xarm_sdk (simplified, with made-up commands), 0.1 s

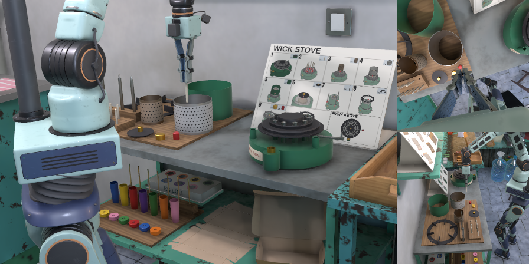R 381 343 1069, 0 0 -100, 51 -86 0, 5. Base. Camera -43 -1182 1408, 27 91 -31, 95 -30 -5
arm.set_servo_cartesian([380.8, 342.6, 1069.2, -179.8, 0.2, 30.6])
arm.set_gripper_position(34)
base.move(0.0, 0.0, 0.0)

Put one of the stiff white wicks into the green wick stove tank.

arm.set_servo_cartesian([413.9, 300.9, 1073.2, -179.8, 0.2, 31.1])
arm.set_gripper_position(0)
base.move(-0.1, 0.0, 0.0)
